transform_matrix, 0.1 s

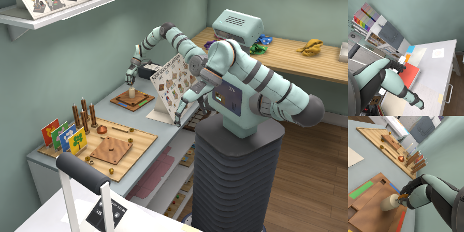R 200 -704 119, 7 1 -100, 94 33 7, 6, tips 12 30 104, 19 48 105, 4 49 105. L 471 259 512, 0 0 -100, -100 0 0, 81, tips 13 10 103, 18 -89 104, 3 -90 105. Base. Camera 950 887 1036, -46 -69 -55, -83 55 0
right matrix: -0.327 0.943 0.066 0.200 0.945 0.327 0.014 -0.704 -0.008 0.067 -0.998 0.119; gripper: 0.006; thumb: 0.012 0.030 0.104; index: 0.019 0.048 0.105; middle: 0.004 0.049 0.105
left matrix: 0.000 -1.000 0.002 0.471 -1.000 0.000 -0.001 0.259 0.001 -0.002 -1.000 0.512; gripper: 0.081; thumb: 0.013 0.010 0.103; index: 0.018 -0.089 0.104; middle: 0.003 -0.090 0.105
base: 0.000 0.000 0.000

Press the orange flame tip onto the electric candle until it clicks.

right matrix: -0.324 0.944 0.062 0.200 0.946 0.324 0.012 -0.704 -0.009 0.063 -0.998 0.120; gripper: 0.000; thumb: 0.013 0.048 0.097; index: 0.019 0.039 0.102; middle: 0.004 0.040 0.100
left matrix: 0.000 -1.000 0.002 0.470 -1.000 0.000 0.000 0.260 0.000 -0.002 -1.000 0.512
